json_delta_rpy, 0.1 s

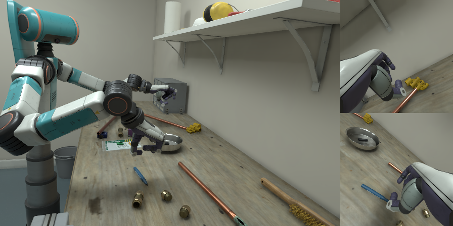R 420 -564 91, -3 13 -99, 98 21 0, 12, tips 18 26 104, 18 69 105, 7 35 82, -9 30 76, -18 31 68. L 648 -61 158, 58 -13 -80, -82 -6 -58, 14, tips 17 -25 104, 17 -72 106, 6 -36 87, -8 -32 79, -18 -32 70. Camera 276 -1224 389, 29 93 -23, 96 -29 7

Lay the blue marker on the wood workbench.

{"right": {"position": {"x": -0.4, "y": 0.3, "z": 1.7}}, "left": {"position": {"x": -0.1, "y": -0.1, "z": 0.0}, "grip": 0.15}}
